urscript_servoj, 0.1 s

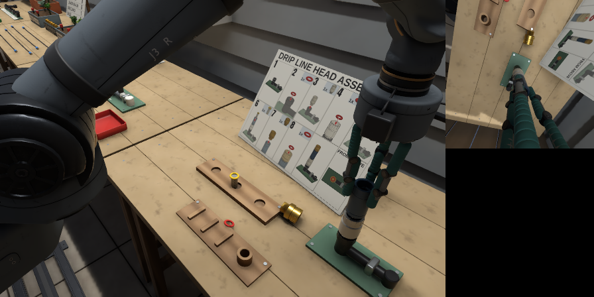R joints 59 -21 47 74 -19 69 162, 498 -410 183, 0 1 -100, 63 78 1, 34. Torso joints 823. Base. Camera 45 -420 557, 67 46 -59, 55 -83 -2
servoj([1.0289, -0.3680, 0.8277, 1.2910, -0.3261, 1.2079, 2.8291])
rq_move(187)
set_torso([0.823])
set_base([0.000, 0.000, 0.0000])

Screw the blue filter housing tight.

rq_move(156)
set_base([0.000, 0.000, -0.0001])
